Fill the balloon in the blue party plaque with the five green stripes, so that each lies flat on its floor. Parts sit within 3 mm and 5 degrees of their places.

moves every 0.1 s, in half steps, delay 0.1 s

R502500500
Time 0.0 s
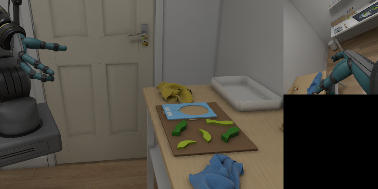C522 R451539392595531505493536407081t513490603i518589604m503590605e367521482

Rm500499500
Ri498500500m500484499
Ri496500500m500463488
Ri496500500m501453468
Ri497500500m502464463
Rm501484473
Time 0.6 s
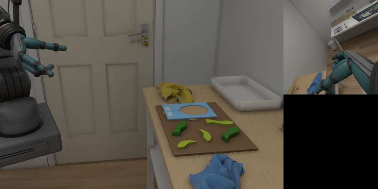C522 R451539392595531505493536407065t513490603i514589604m504545585e367521482

Rm501496488
Rm500499494
Rm500500496
Rm500500497 B502503497
B509510488
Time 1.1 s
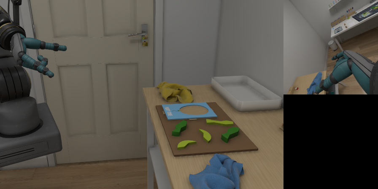C522 R451539392595531505493536407061t513489603i513589604m505537563e367521482

B518520476
B526530465
B533538456
B539543449
B542546445
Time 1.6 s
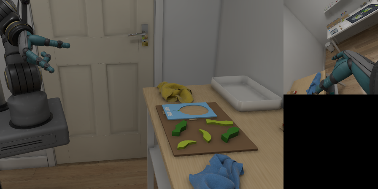C522 R450539402595531494482536409061t513489603i513589604m505537563e375521498

B542546444
B541545446
B538541450
B532536457
B525528466
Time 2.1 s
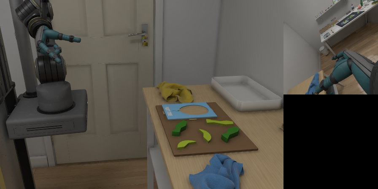C522 R451538420592531475464536414061t513489603i513589604m505537563e397521529

B517519477
B508509489
hold
hold
hold
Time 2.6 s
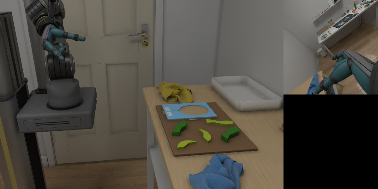C522 R452539425590531470460536416061t513489603i513589604m505537563e406521539

hold
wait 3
R504498496500498502500
R507492490500496504500
R511484481500492506500
R515478471501490510500
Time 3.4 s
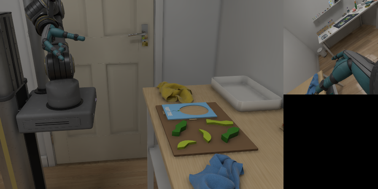C522 R452538424590532471460536416061t513489603i513589604m505537563e406520538

R520476461501486516500
R530484452501480522500e498458426
R549510445500472532500e493456408
R575548446498464544500e496456390
R602580451495456556500e512460379
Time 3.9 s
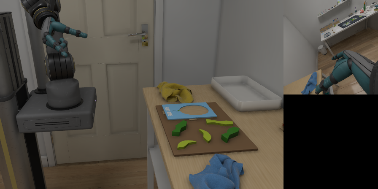C522 R457535417588543482467532411061t513489603i513589604m505537563e406513525

R626598459489448565500e533466374
R643610471482442571500e560474375
R657618486474434575500e586486385
R668622503466428578500
R677622523458420578500
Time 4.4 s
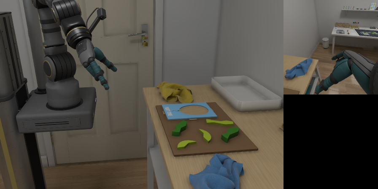C522 R482557409560580506493513401061t513489603i513589604m505537563e414506499

R683620545452416577500e642524455
R682614567446412571500e647536486
R679604589441410567500e645546520
R670592605439408561500e630556543
R658582616439410555500e615562560
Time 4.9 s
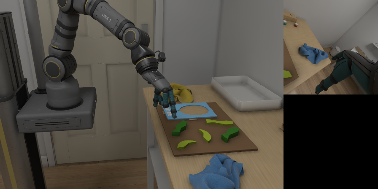C522 R518583418505600493552492415061t513489603i513589604m505537563e444511490

R643572625442416547500e596562573
R623562626446422539500
R602552621452430533500
R582544608459442526500
R561534589467454520500
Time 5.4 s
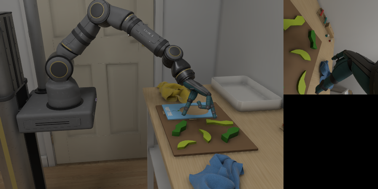C522 R547598442488585449594492466061t513489603i513589604m505537563e464524504

R541522566477468513500
R524512539486480507500
hold
hold
hold
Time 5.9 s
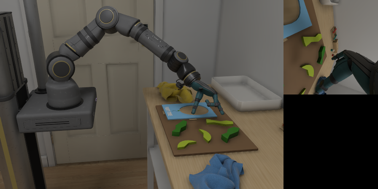C522 R556602455494574433599498490061t513489603i513589604m505537563e468530512

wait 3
R500500498
hold
hold
R500510492t500504501i500496501
R499524488t500510501i500491501
R499534482t500511501i500488501
R499536482t500513500i500487500
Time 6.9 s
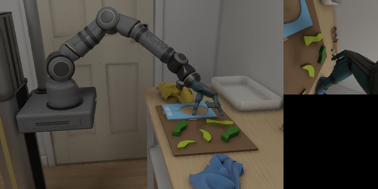C522 R556604454494574433599498490054t513494604i513584605m505537563e469531512

R499536482i500497500
R499536482t500511500i500488500m500500499
R499536484t500503500i500497500m501500500
R499534484t500511500i500490500m500500499
R499530484t500499500i500501500m500500501
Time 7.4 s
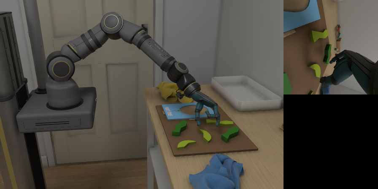C522 R556612451494574433599498490031t513509604i513569605m505537562e472536513

R499524484
R499520488t500496500
R500518492
R500512496
hold
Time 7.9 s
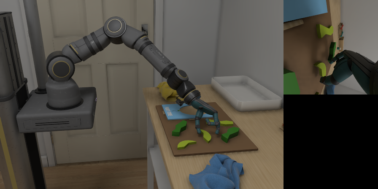C522 R556618448494574433599498489031t513509605i513569605m505537563e475540514

hold
hold
R500500500t500503500i500497500
R500502502t500506500i500495500
R500506502500502500500
R500508502t500505500i500495500
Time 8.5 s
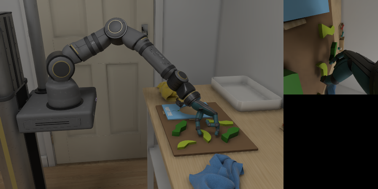C522 R556619448494574433599498489026t513512605i513566605m505537563e475541514

R500508500t500504500i500495500
R500508500t500504500i500495500
R500508500t500504500i500495500
R500508500t500504500i500495500
R500508498t500505500i499495500
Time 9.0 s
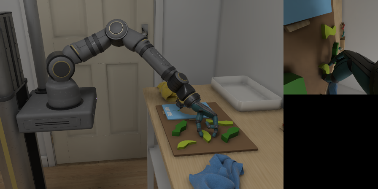C522 R556620448494574433599498489018t512517605i513559605m505537563e476543515

R500500498t501505500i500495500
Rt501506500i500494500
Rt502507500i501493500
Rt501502499i500496499
Rt502505498i501494498m500500498
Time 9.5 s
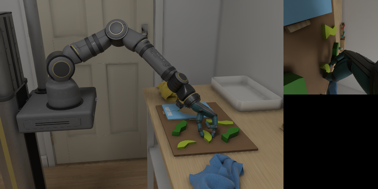C522 R556620448494574433599498489012t512521605i513555606m505537563e476543515

Rt501505498m500500497
Rt501506499
Rt501511498i501491497m500500497
R500500498t502514497i502487496m500500497
hold
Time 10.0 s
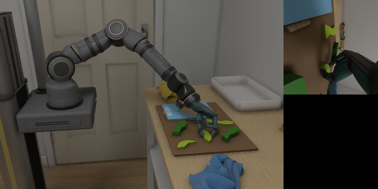C522 R556621448494574433599498489011t512522604i513553605m505537559e476543515

Rm500500497
hold
Rm500500497
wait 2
R500480498m500501498
R500460502
R503454514
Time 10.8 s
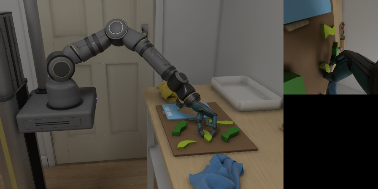C522 R556619448494574433599498489011t512522605i513553605m505538554e475542514

R506462532502500498500
R511478561502500496500
R517490591502500494500
R520496613500502494500
R520498623500502492500
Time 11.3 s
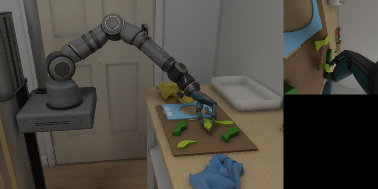C522 R558613460496575434599496489011t512522605i513553605m505538553e472537517

R521498627500502492500
R521500627502502492500
R523500625502502494500
R520500621502500494500
R517506601502500494500
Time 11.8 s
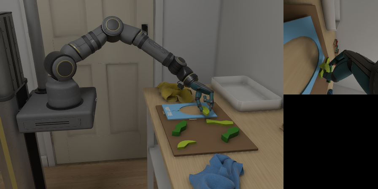C522 R563613487499575434599491487011t512522605i513553605m505538553e469541529

R512510577
R508516544
R505514520
R502510506
hold
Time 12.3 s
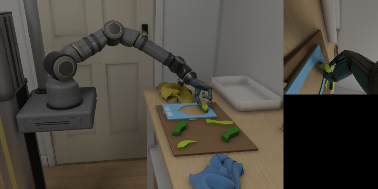C522 R565615500500576435598488487011t512522605i513553605m505538553e468546533

Rt500513496
R500500498
hold
hold
hold
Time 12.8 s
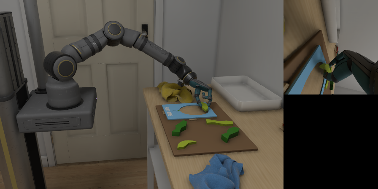C522 R565616500500576435598488487011t511522604i513553605m505538553e468546533

R500506498498502496500
R498510500
R498512500498502496500
R500510498
R504508498
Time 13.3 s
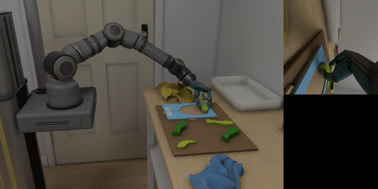C522 R565617500501575434598486486011t511522604i513553605m505538553e468548535

R506504500
R506502500
hold
Rt503513497
R500500498
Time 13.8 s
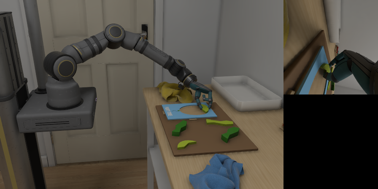C522 R566618500501575434598486486011t511522604i513553605m505538553e469549534

hold
hold
hold
Rt501506499i501494499
Rt500499500i500499500
Ri500501500
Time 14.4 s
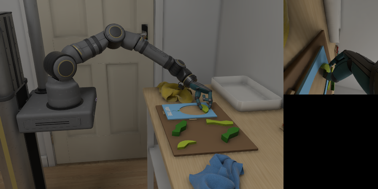C522 R566618500501575434598486486011t512522604i513554606m505538553e469549534

Rt500498500i500501500
Rt500498500i500502500
Rt500497500i500503500
Rt501496500i500505500m500499503
Rt502496500m500500505
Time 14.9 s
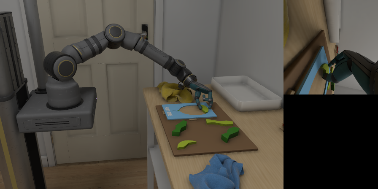C522 R566618500501575434598486486016t511519604i513557606m505538553e469549534

Rt502496500m500500505
Rm500500505
Rt502497500m500499504
Rm500499504
Rt503498501m500500502
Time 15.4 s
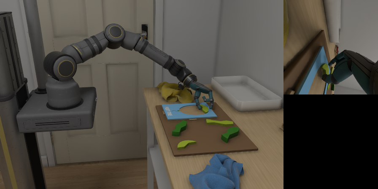C522 R566618500501575434598486486020t512516604i513560606m506537561e469549534

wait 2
R500488498t503492500i500506499
R500476498500498500500t503490500i500507499
R500470494500492500500t502491500
R499474486500482500500t499500500
R501484474498468502500t498503500
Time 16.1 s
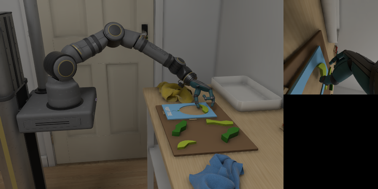C522 R566615500502575434598486488031t515508605i513566605m506537562e468547534

R500492464498452504500t498504500
R500498456496442506500
R499500450496436508500
R497502450496434508500
R499500450496434506500e513542513
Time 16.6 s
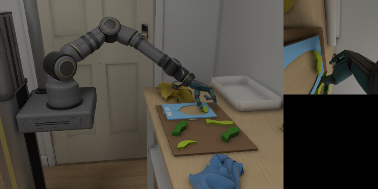C522 R567613491525574437596490526028t513511605i513567605m506537562e465543536

R499500450496434504500e526542495
R501498450496432504500e536532470
R501498450496432504500
R501498450494432504500
R501500450494434502500
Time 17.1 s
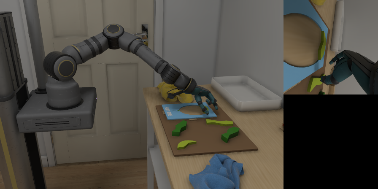C522 R568613482547573451575495566028t513511605i513567605m506537562e471549532

R501500450496436502500
R500502458496446502500
R498504468498458500500
R499504482498474500500
R499506490
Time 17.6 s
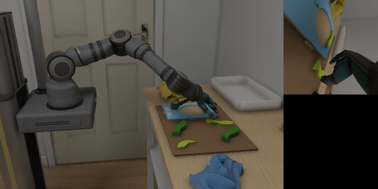C522 R568614473563572472541499591028t513511605i513567605m506537562e479553516

hold
hold
hold
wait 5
R508504498t500502500i500497501e506514496
R516510495502500500500t500504500i500495501
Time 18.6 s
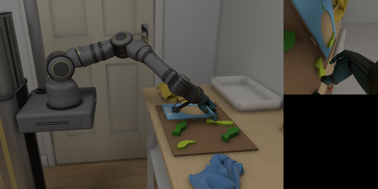C522 R568615472565572476536500593028t513512605i513567605m506537562e480555513

R518518493t500505500i500495500
R516522493t500504500i500494500
R512524495t500504500i500494500
R508522498t500504500i500495500
R504516498t500505500i500494500
